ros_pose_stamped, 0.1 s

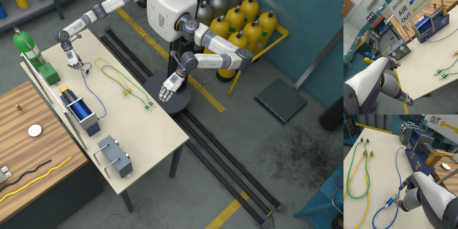R 615 -185 86, -28 16 -95, 49 87 0, 15, tips 15 26 124, 15 68 125, 6 43 74, -10 40 66, -22 39 59. L 400 420 318, 0 0 -100, -100 0 0, 96, tips 15 12 123, 21 -106 124, 4 -106 125, -13 -107 122, -28 -104 102. Base. Camera 971 980 1567, -35 -32 -88, -75 65 6
right_pose: {position: {x: 0.6148, y: -0.1848, z: 0.0858}, orientation: {x: -0.250, y: -0.954, z: -0.043, w: 0.159}}
right_gripper: {position: 0.0152}
right_thumb: {thumb_x: 0.0152, thumb_y: 0.0256, thumb_z: 0.1240}
right_index: {index_x: 0.0154, index_y: 0.0682, index_z: 0.1253}
right_middle: {middle_x: 0.0064, middle_y: 0.0434, middle_z: 0.0742}
right_ring: {ring_x: -0.0102, ring_y: 0.0400, ring_z: 0.0660}
right_little: {little_x: -0.0216, little_y: 0.0389, little_z: 0.0594}
left_pose: {position: {x: 0.4003, y: 0.4196, z: 0.3178}, orientation: {x: 0.708, y: -0.707, z: 0.000, w: 0.001}}
left_gripper: {position: 0.0960}
left_thumb: {thumb_x: 0.0150, thumb_y: 0.0120, thumb_z: 0.1231}
left_index: {index_x: 0.0211, index_y: -0.1057, index_z: 0.1242}
left_middle: {middle_x: 0.0040, middle_y: -0.1062, middle_z: 0.1253}
left_ring: {ring_x: -0.0125, ring_y: -0.1069, ring_z: 0.1215}
left_little: {little_x: -0.0281, little_y: -0.1044, little_z: 0.1022}
base: {forward: 0.0000, left: 0.0000, turn_left: 0.000}

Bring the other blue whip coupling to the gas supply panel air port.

right_pose: {position: {x: 0.6128, y: -0.1861, z: 0.0859}, orientation: {x: -0.327, y: -0.928, z: -0.063, w: 0.167}}
right_gripper: {position: 0.0156}
right_thumb: {thumb_x: 0.0154, thumb_y: 0.0255, thumb_z: 0.1241}
right_index: {index_x: 0.0154, index_y: 0.0682, index_z: 0.1250}
right_middle: {middle_x: 0.0064, middle_y: 0.0432, middle_z: 0.0741}
right_ring: {ring_x: -0.0103, ring_y: 0.0401, ring_z: 0.0655}
right_little: {little_x: -0.0211, little_y: 0.0391, little_z: 0.0591}
left_pose: {position: {x: 0.4003, y: 0.4194, z: 0.3178}, orientation: {x: 0.708, y: -0.707, z: 0.000, w: 0.001}}
base: {forward: 0.0000, left: 0.0001, turn_left: 0.000}
